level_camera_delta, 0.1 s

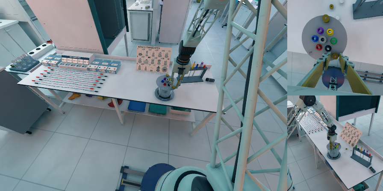R 272 660 655, -1 100 0, 99 1 -16, 38. Base. Camera 865, 0 78 63, 100 0 0

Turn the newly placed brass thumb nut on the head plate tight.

R500501500500458500500 B500500500
